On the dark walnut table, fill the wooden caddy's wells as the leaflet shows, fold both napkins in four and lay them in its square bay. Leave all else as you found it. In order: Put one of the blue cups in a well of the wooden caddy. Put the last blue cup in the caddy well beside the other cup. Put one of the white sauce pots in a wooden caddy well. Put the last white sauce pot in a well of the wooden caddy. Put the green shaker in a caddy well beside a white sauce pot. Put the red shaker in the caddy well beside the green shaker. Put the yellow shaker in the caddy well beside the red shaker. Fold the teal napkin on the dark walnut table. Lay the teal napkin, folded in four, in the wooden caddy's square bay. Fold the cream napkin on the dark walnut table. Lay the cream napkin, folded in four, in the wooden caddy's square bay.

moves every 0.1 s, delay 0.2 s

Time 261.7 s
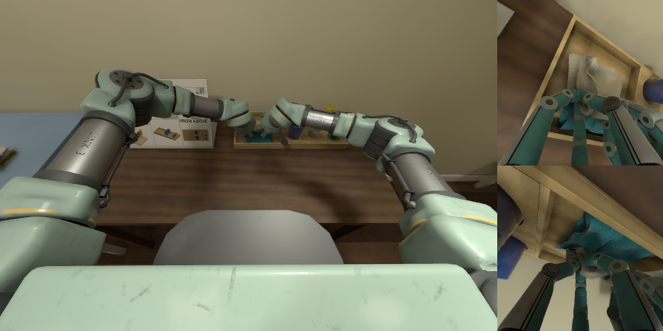C556 R518634392486580558401489491005t500498647i512508647m488508647e585576318 L496634391512580559549444567000t500506647i506497646m490493647e436553324 E500555

Rt500475501i513509501m487508501 Lt500520500i519487502m485492501
Rt500484501i511507502 Lt500516501i514491502m487493502
Rt500495500i505503501m495503501 Lt500508501i506496501m494497501
Lt500502500
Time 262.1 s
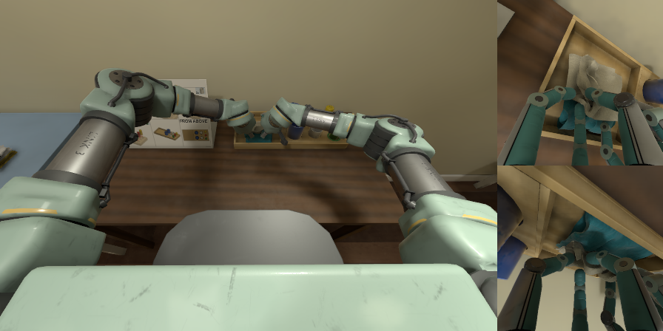C556 R518634392486580558401489491034t500474647i522512646m479512646e585576318 L496634391512580559549444567032t500524646i521488646m479488646e436553324 E500555

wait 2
R500494496 L499494496
R501489493 L498489492
R503479487 L497479487
R504471480t500496500i504502500m496502500 L495471480t500504500i504498500m496498500
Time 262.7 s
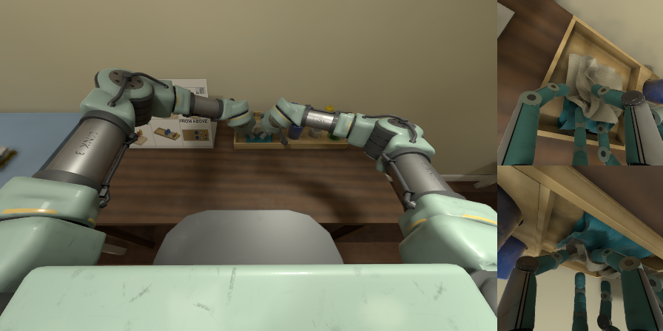C556 R518634391486580558401489491040t500472646i524514647m476514646e585576318 L496633391512580559549444567040t500528646i524486647m476486647e435552324 E500555

R507468469t500490500i509505500m491505500 L493469470t500510500i509495500m491495500e486471497
R508470460 L491471460m492495500
R513477449i505503500 L486477449499500501500
R516482443498500499500 L482482443498500501500
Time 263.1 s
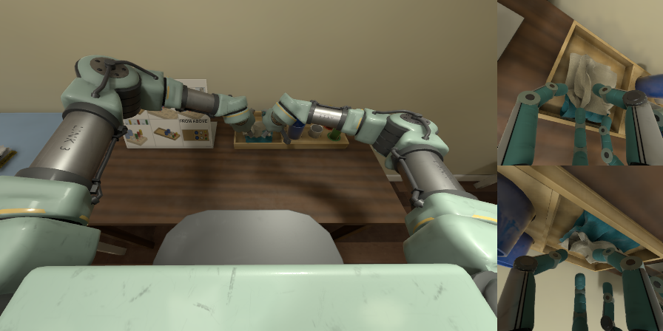C556 R520625385486580558401489491052t500465647i530517647m471517646e592570317 L495625384512580559549444566052t500534646i529483647m470483647e430543323 E500555

R522485442496500499500e533486484 L474486442496500501500
R528486445494500498500e534485482 L467487445495500501500
R535486452492500498500e536482479 L457486452492500502500
R541485458490500497500e537481476 L449485458490500502500
